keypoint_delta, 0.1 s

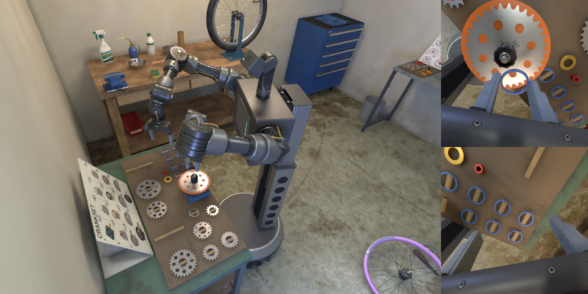R -271 901 1017, 0 100 0, -94 0 35, 100. L -94 903 828, -1 100 1, -94 -1 35, 41. Base. Camera 1905, 3 68 73, 100 -4 0

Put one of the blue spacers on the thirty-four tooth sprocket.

R500500500 L509502471512501495489500504 B500500500
